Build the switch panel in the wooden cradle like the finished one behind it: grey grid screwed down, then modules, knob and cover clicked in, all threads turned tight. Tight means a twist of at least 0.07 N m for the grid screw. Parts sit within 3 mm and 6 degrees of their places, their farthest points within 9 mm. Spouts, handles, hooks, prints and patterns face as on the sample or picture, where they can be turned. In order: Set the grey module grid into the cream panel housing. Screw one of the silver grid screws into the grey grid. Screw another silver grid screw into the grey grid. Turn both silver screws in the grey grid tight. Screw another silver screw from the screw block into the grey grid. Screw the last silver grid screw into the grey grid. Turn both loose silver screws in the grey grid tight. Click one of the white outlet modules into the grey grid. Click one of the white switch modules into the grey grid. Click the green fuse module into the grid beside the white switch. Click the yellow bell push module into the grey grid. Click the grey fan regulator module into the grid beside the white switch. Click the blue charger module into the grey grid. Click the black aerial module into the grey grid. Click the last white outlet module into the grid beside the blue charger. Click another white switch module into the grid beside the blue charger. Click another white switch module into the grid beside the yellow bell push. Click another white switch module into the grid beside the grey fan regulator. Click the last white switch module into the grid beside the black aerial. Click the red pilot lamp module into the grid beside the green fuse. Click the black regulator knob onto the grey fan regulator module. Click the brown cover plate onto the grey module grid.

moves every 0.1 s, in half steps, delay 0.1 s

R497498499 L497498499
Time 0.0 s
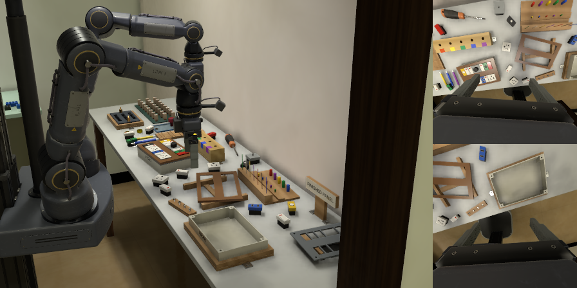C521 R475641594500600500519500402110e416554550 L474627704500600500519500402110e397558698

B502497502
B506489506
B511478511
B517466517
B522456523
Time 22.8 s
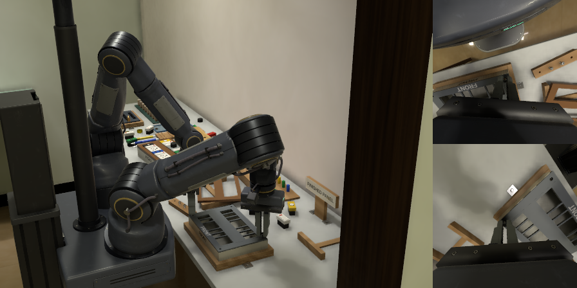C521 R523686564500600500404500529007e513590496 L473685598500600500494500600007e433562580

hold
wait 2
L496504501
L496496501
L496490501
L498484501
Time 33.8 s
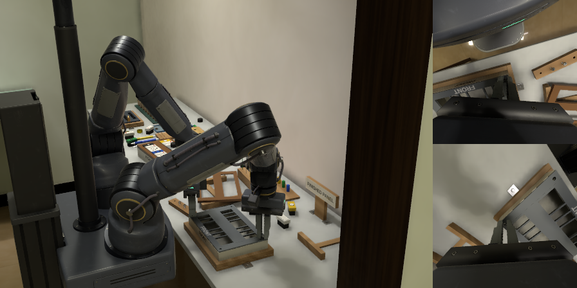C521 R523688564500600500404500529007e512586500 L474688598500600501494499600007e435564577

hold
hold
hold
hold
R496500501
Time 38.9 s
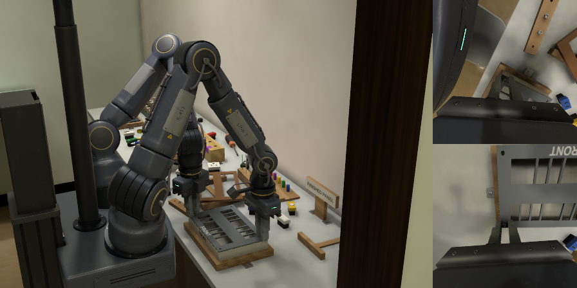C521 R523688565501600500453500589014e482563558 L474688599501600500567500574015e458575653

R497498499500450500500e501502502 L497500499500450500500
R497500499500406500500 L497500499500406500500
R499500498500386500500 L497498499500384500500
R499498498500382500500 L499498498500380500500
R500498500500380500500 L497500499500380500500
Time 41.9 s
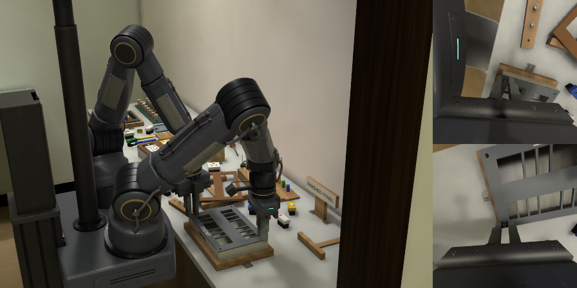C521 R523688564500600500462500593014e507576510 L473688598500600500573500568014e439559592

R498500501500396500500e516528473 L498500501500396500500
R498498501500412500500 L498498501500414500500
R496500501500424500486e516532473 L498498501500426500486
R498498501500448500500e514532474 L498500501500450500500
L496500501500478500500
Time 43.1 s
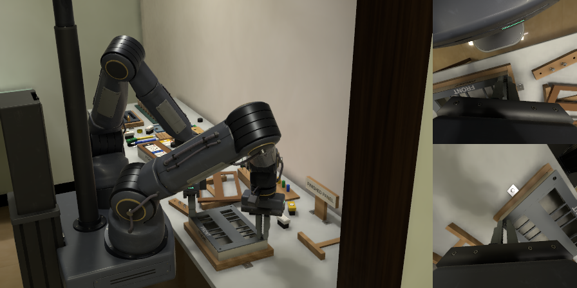C521 R523688564500600500404500529007e512585501 L473688598500600500494500600007e435564578

R496498501500620500500 L498500501499620498500
R498498501500620500500e492480518 L498500501499620498500
R498498501500620500500 L498500501498620501500
R498498501500624500500 L498500501498624501500
R498498501500622500500 L498500501498620501500
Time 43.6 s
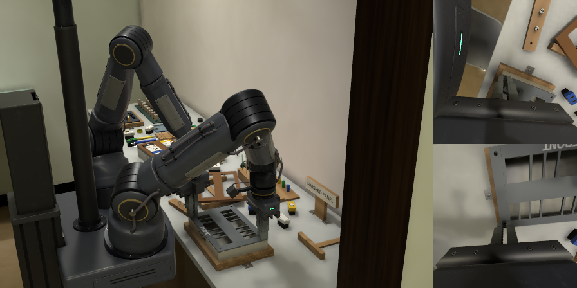C521 R523688564500600500473500596007e509580506 L473688598501600501581499558007e439559592

R498498501500622500500 L498500501498620501500
R498498501500620500500 L498500501500620500500
R497498499500622500500e489484523 L498500501500620500500
R497498499498624501500 L498500501500622500500
R497498499498622501500 L498500501500622500500
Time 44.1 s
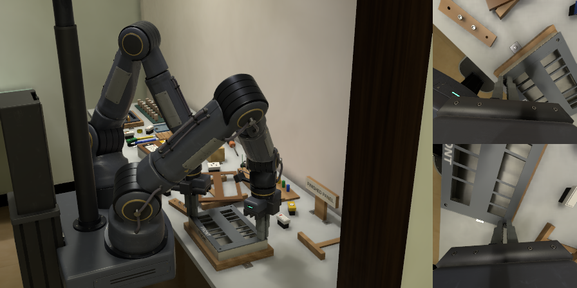C521 R523688565500600500574500568007e506574512 L473688598501600500589499454007e443557605

R497498499498622501500 L496500501501622502500
R496498500498622501500 L496500501501620502500
R496498500498620501500 L496500501501618502500
R496498500500620500500e489488523 L496500501501620502500
R496498500500622500500 L496500501500622500500
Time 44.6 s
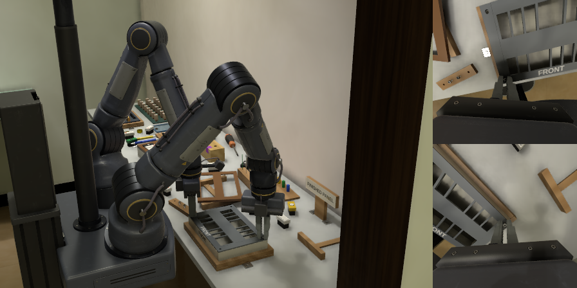C521 R523688565500600500594500465007e502569519 L473688598501600500499500400007e446558616

R496498500500622500500 L496500501500620500500
R496498500498622501500 L496500501501622502500
R496500500501622502500 L497500503501622502500
R496498500501620502500 L497500503501618502500
R496498500500624500500 L497500503500622500500
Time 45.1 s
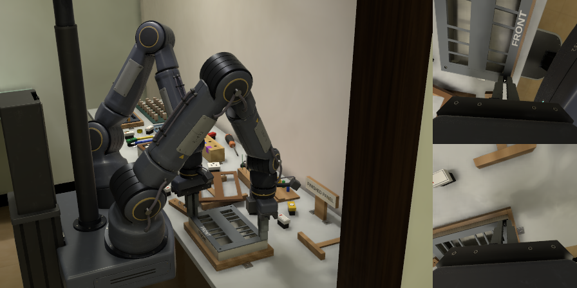C521 R523688564500600500511500401007e498565527 L473688598500600500410500456007e450561628

R496498500498620501500 L497500503500620500500
R494498502500622500500 L497500503501622502500
R496500501500622500500e485494533 L497500503501622502500
R496498501500622500500 L499500503500622500500
R496498501500624500500 L499500503500622500500
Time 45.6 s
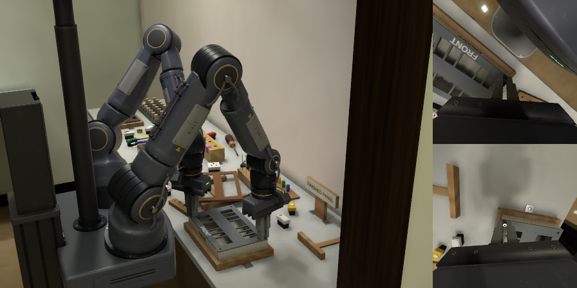C521 R523688564500600500416501446007e493563536 L473688598500600500420500560007e454566640

R496500501500624500500 L499500503502622499500
R496500501500624500500 L499500503502622499500
R496498501500622500500 L498500501500622500500
R494500502500620500500e472502562 L498500501500620500500
R496500501500612500500e462508582 L498500501500612500500
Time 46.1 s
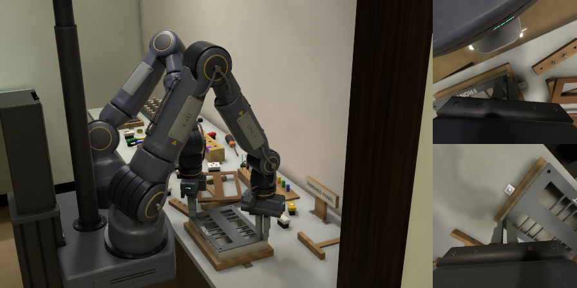C521 R523688564500600500414500551007e488562547 L473688598500600500519500598007e457573649

R496498501500574500500 L498498501500574500500
R496498501500530500500 L498498501500528500500
hold
hold
R496500501500498500510 L498498501502498499510
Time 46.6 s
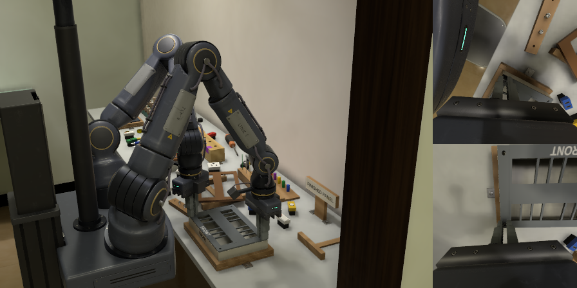C521 R523688564500600500454500589007e482563558 L473688598501600500567500574007e458576653

R496500501500498500507 L498498501502498499507
hold
R496498501
hold
L498500501500500500500
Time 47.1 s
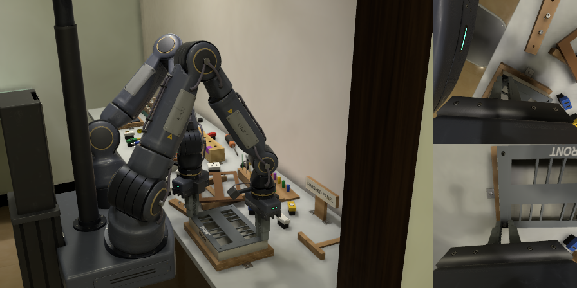C521 R523688565500600500454500589014e482563558 L473688598501600500567499574014e458576653

R499500498500490500500e498502507 L497500499500492500500
R499500498500450500500e502502499 L497500499500452500500
R498498501500406500500 L497498499500406500500
R497498499500384500500 L497498499500384500500
R499500498502380499500 L499498498500378500500
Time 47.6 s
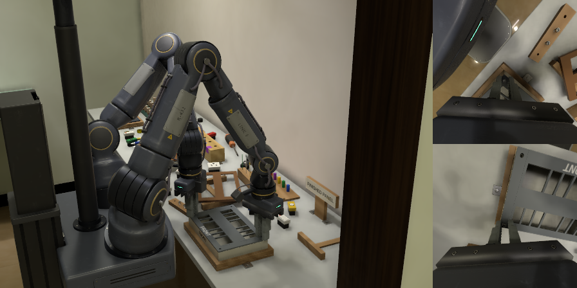C521 R523688565500600500426500567014e483563557 L473688598500600500538499592014e457574651

R499500498502378499500 L499500498500378500500
R497498499500376500500 L498500501500376500500
R498498501500380500500 L498498501500380500500
R498498501500378500500 L497498499500378500500
R499500498500380500500 L497498499502380499500
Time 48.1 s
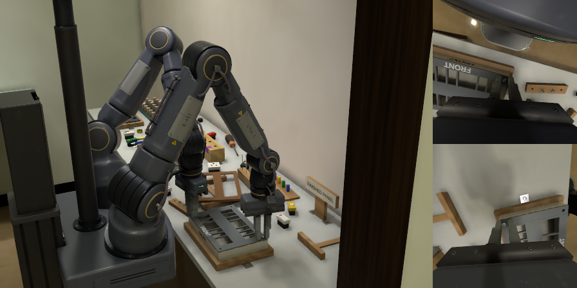C521 R523688565500600500407500464014e489562545 L473688599499600500434500575014e454567642

R497498499500378500500 L497500499502376499500
R498498501500378500500 L497500499500378500500
R498500501500380500500 L498498501500380500500
R500500500500382500500 L498498501500380500500
R497498499500378500500 L497500499500378500500
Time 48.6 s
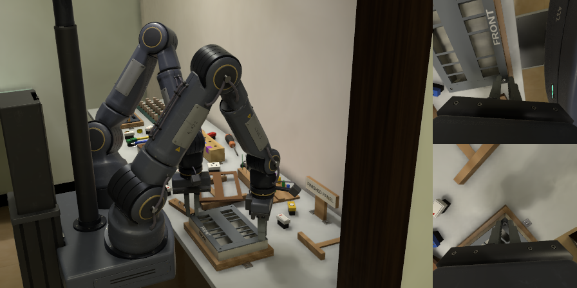C521 R523688565500600500490500401014e494563535 L473688598499600500403499476014e451562632

R497498499500380500500 L497500499500380500500
R498498501500378500500 L498498501502378499500
R498500501500378500500 L498498501502378499500
R498500501500376500500 L497500499500378500500
R497498499500380500500 L497500499500380500500
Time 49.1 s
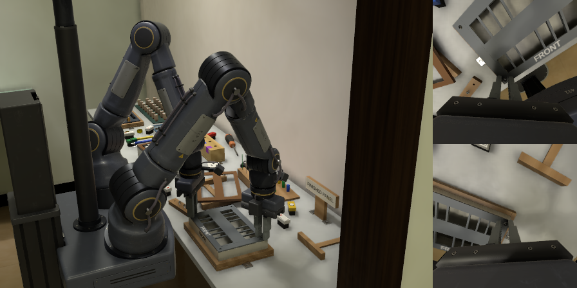C521 R523688565500600500585500447014e499566526 L473688598500600500479500402014e447559620

R498498501500380500500e519518465 L498498501500380500500
R498498501500380500500 L500498500499380498500
R500500500500378500500 L498500501500378500500
R498500501500378500500 L498500501500378500500
R498498501500380500500 L497498499500382500500
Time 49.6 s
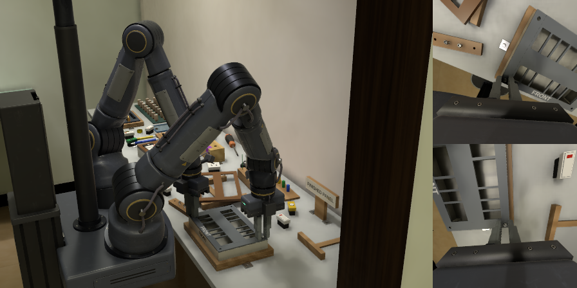C521 R523688565500600500586500551014e503570517 L473688598500600500578500438014e444557608

R498498501500376500500 L497498499500378500500
R497498499500380500500 L498500501500380500500
R498500501500378500500 L498500501500378500500
R498500501500378500500 L497500499500380500500
R498498501500380500500e516528468 L497498499502382499500
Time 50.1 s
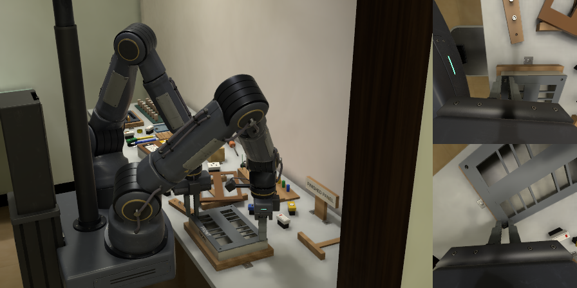C521 R523688564500600500493500600014e507575511 L473688598500600500591500542014e440559595

R498498501500382500500 L498498501502384499500
R498498501502396499500 L498500501500396500500
R498498501502408499500 L498500501500408500500
R496500501500424500486e517536470 L498498501500424500486
R498500501500452500500e517536472 L498498501500454500500e496506484
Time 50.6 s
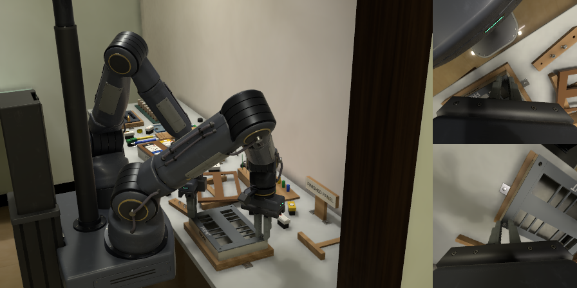C521 R523688564500600501413500549014e510581504 L473688598500600500515500599014e436563581

hold
hold
L498500501
hold
L498500501499500498500
hold
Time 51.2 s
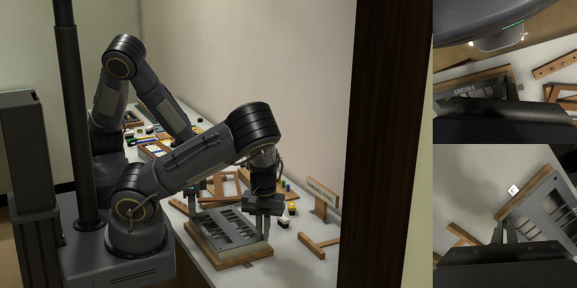C521 R523688564500600501404500529007e512585501 L473688598500600500495500600007e435563579

hold
R496498501500548500500 L498500501500548500500
R496498501500596500500 L498500501500596500500
R496498501500616500500e492480520 L498500501500616500500
R496498501500620500500 L498500501500618500500
R496498501500618500500 L498500501500618500500
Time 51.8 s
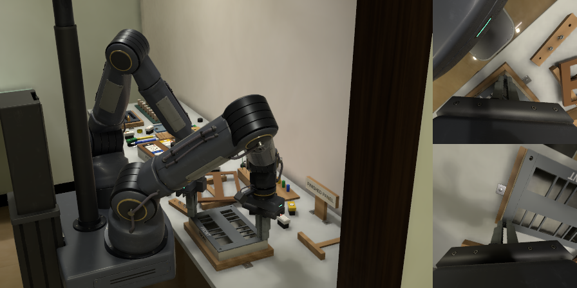C521 R523688564501600500433500574007e510582503 L473688598500600501547499588007e437561586

R496498501500620500500 L498500501498618501500
R496498501500618500500 L498500501498618501500
R496498501500618500500 L497500499498618501500
R496498501500618500500 L497500499498616501500
R496498501500618500500e491486521 L497500499500616500500
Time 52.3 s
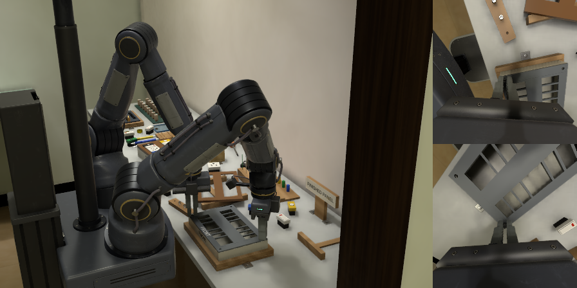C521 R523688564501600500533500594007e507576510 L473688598501600500600499501007e441558599

R496498501500618500500 L496500501500618500500
R496498501500618500500 L496500501498618501500
R496498501500618500500 L496500501499618503500
R496500500500620500500 L496500501501618502500
R496498500500618500500 L496500501500616500500
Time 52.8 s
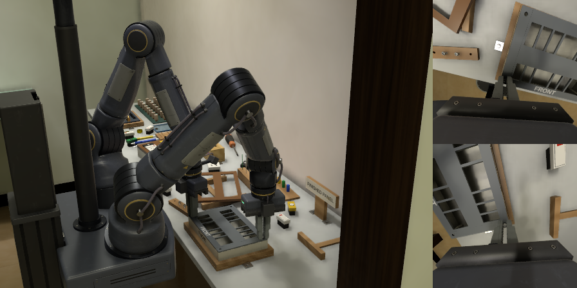C521 R523688565500600500599500516007e504571516 L474688598501600500548499412007e445557612

R496498500500620500500 L496500501500618500500
R496500500500618500500 L494500502500616500500
R496500500500618500500 L496500501501616502500
R496500500500620500500 L497500503501618502500
R496498500500620500500e488490526 L497500503500618500500
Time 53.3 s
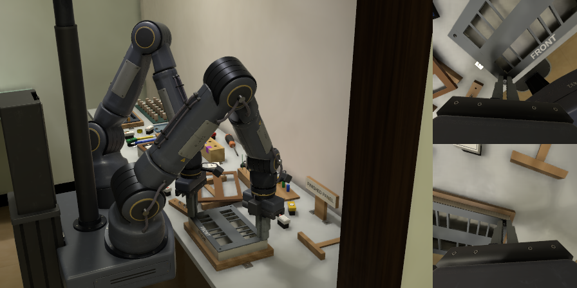C521 R523688565500600500562500421007e500567523 L474688598500600499447500415007e448559623

R496498500500618500500 L497500503500616500500
R496500500501610502500 L497500503500608500500
R496500500501570502500 L497500503500570500500
R496498500500528500500
hold
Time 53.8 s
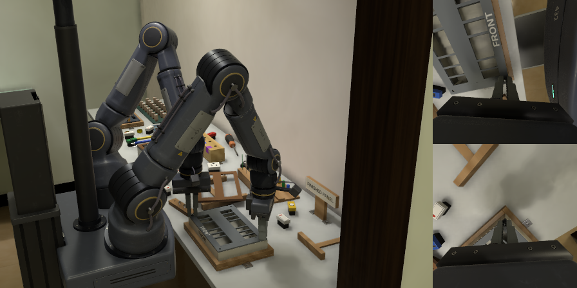C521 R523688564500600500473500404007e497564530 L473688598500600499400500493007e452563633

hold
R496500500501544502500 L497500503502542499500
R496500500501586502500 L498500505502586499500
R494500502500608500500 L497500503501606502500
R494500502500602500500 L497500503501598502500
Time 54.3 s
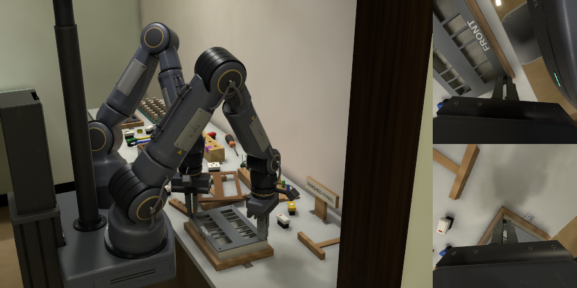C521 R523688564500600500444500417007e495563533 L473688598500600500403500526007e453564636

R494500502500568500500 L497500503500564500500
hold
hold
hold
R494500502500544500500 L499500503502542499500
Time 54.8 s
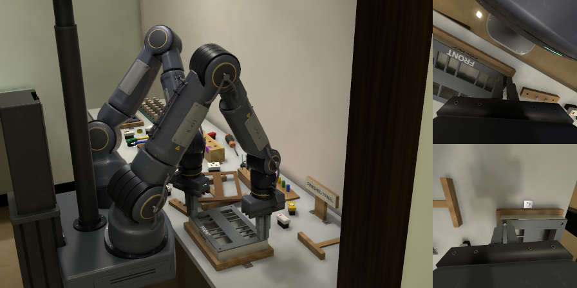C521 R523688564500600500412500453007e493562538 L473688598500600500426500567007e454567641

R494500502500586500500 L499500503502586499500
R496500501500608500500e485498529 L499500503500608500500
R496500501502602499500 L499500503500602500500
R496500501502566499500 L499500503500566500500
R496500501500528500500
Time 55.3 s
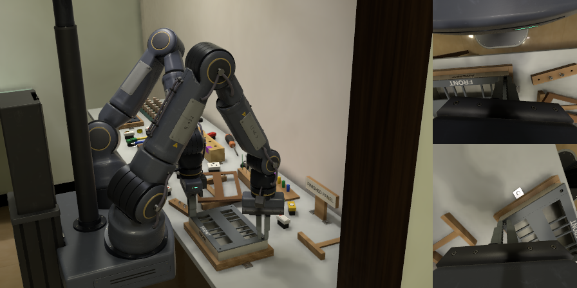C521 R523688564501600500401500517007e490562543 L473688598500600500483500599007e456571647

hold
hold
R496500501500544500500 L499500503502542499500
R496500501500588500500 L499500503502586499500
R494500502500608500500e472504564 L499500503500608500500
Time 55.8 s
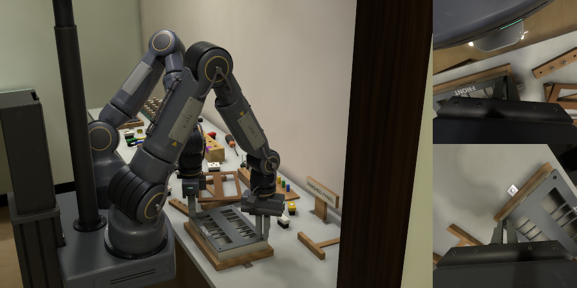C521 R523688564501600500408500539007e488562546 L473688598500600500505500600007e456572648

R496500501500604500500e462508582 L498500501500604500500
R496500501500568500500 L498500501500568500500
L496500501503526501500
hold
R496500501501500502500
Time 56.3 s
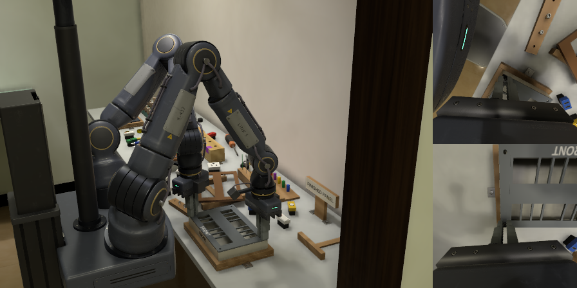C521 R523688564501600500453501588007e482563558 L473688598501600500567500574007e458576653

L498500501500500500500
hold
hold
R496500501500498500512 L498500501500498500512
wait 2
L498500501500500500500
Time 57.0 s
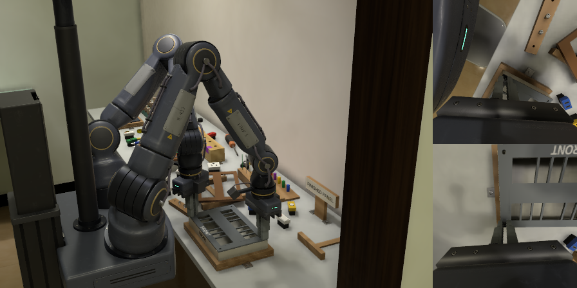C521 R523688565501600500453500588014e482563558 L473688598501600500567499574009e458576653

R497500499
L497500499
R497498499e496502508 L497498499
R497486499500498500500e485498512 L497486499500496500500
R498472501500490500500e477490506 L497476503500488500500
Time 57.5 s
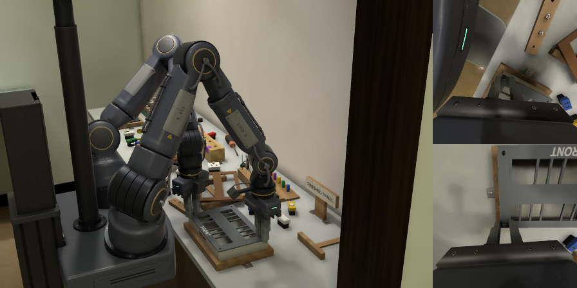C521 R523688565501600500453500588019e482563559 L473688598500600500567500575019e458576653

R489460506500454500500e474480482 L492472518500460500500
R481456511500414500500 L485476535500428500500
R469460520500394500500 L481484552500404500500
R461468527500390500500 L477494560500396500500
R456478531500390500500 L477500564500392500500
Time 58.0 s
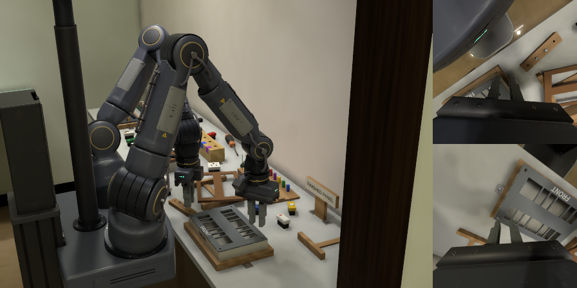C521 R518678568501600500410500544019e475557552 L470682607500600500516500599019e448569655

R454482532500392500500 L477502564500392500500
R452488531500394500500 L479502563500394500500
R450490533500392500500 L477504564502392499500
R452492533498392501500 L479510563502392499500
R452494533499390503500 L478516561500390500500
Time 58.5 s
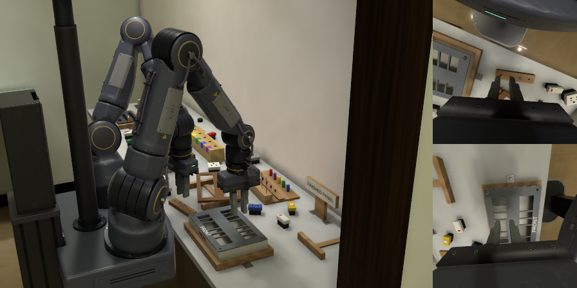C521 R506675576501600500414501449019e472554544 L465684624500600500427500568019e433562657

R452496533501392502500 L481526552500394500500
R452498533501392502500 L484534542502404499500
R450498533500390500500 L490534525502432499500
R452498533500392500500 L495526508500468500500
R452498531500394500500 L497514499500490500500
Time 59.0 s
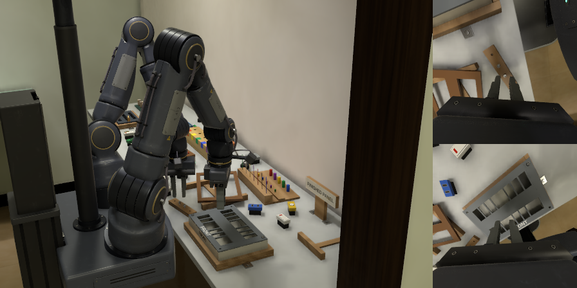C521 R494674585500600500496500400019e473554542 L461691635500600500400500496019e433562656

R450500533501390502500
R452502533501392502500
R454506532500396500500
R465510521500420500500
R479512512501444502500
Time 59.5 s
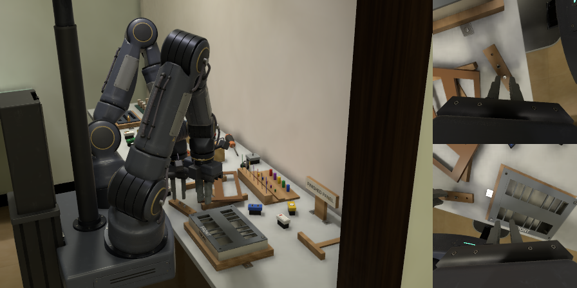C521 R482675594501600500580499440019e476555544 L461692635500600500400500494019e436562655

R491508503501470502500
hold
hold
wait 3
R501500497 L501498497
hold
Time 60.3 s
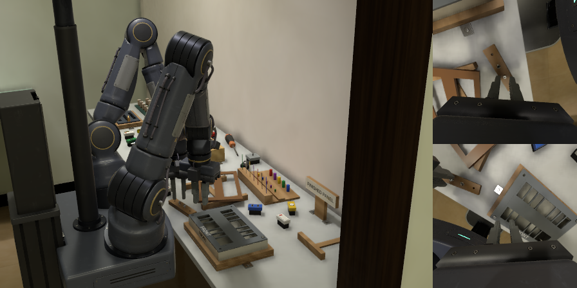C521 R480676595500600500590500456019e479557546 L461692635500600500400500494019e436562655

hold
R499498496 L499500498
hold
hold
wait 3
L497506499
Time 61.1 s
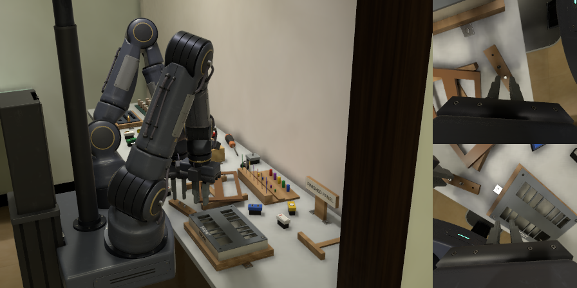C521 R480676595500600500590500456019e479557546 L461692635500600500400500494019e436563655

L496514500
L496516500
L497514499
L499510498
L499508498
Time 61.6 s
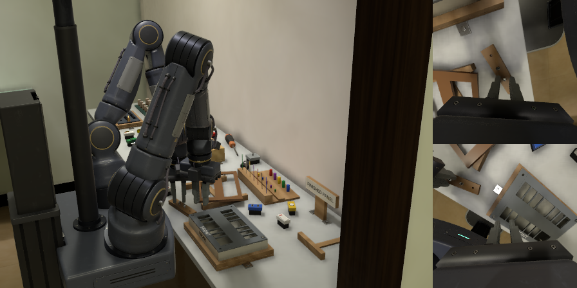C521 R480676595500600500590500456019e479557546 L461696635500600500400500494019e440564655

hold
hold
hold
L499498498500500500481
hold
hold
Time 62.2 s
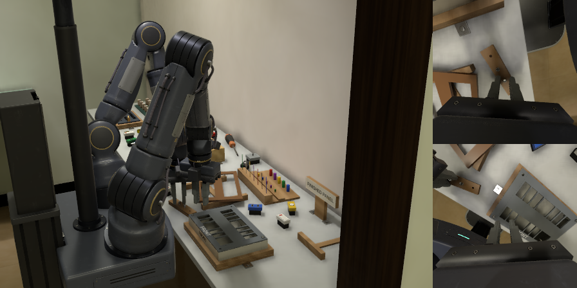C521 R480676595500600500590500456019e479557546 L461697635500600500400500494018e442565654

hold
hold
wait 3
L497486499500496500500
L497474499500486500500
L498462501500450500500
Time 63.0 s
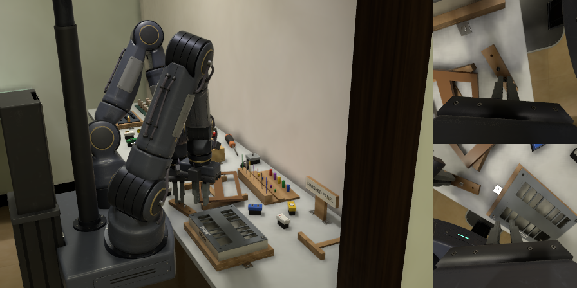C521 R480676595500600500590500456019e479557546 L461695635500600500400500491007e440564655

L501458502500412500500
L502454506500390500500
L503458509501388502500
L506458515501386502500
L507462519500390500500
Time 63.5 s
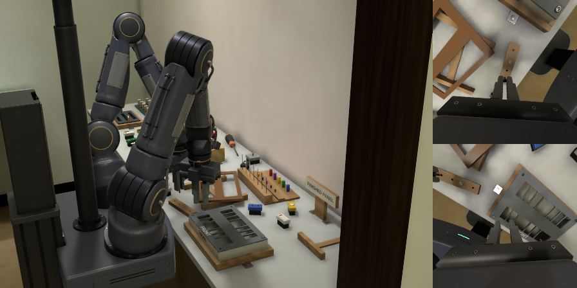C521 R480676595500600500590500456019e479557546 L461684636500600500440500420007e427557651

L508464523500388500500
L510468528500386500500
L513472529500388500500
L514476533502386499500
L513480536502388499500
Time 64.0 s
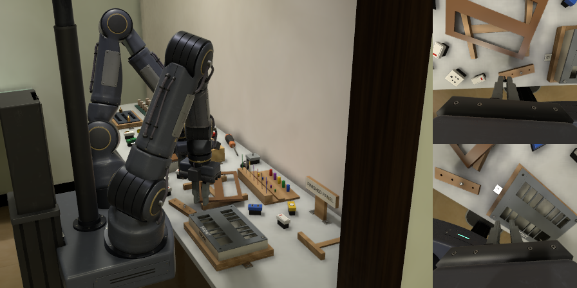C521 R480676595500600500590500456019e479557546 L464676644500600499538499407007e418554648

R498498501 L514482538500388500500
R495492508 L514486538500390500500
R490486519 L515488539500386500500
R478486544 L515490539502388499500
R467492572 L515490539502388499500
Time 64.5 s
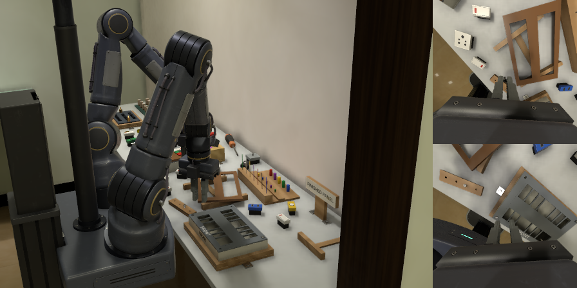C521 R479675598500600500590500456019e478557546 L468672654500600500599500484007e418553646

R458504594 L515494541500386500500
R453516603 L516496539500388500500
R453534603 L517496541500386500500
R458550588 L515498539502388499500
R471562560502500499500 L515500539502386499500e534508494
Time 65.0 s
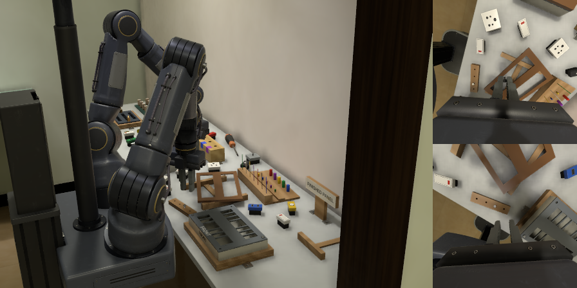C521 R468679623500600499590500456019e474563566 L473671665500600500565500576007e424554644

R485566533 L516504537500388500500
R496552512 L512508527500406500500
R498530501 L508512516502430499500
R499512496 L502508506502462499500
L498502501500486500500
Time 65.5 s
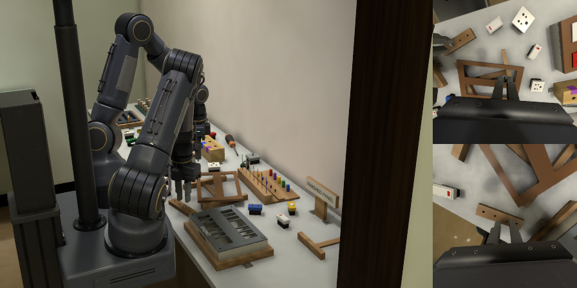C521 R465692629500600500590500456019e472573580 L476673673500600500487500599007e433556641

hold
L499498498
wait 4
L499498496
hold
hold
hold
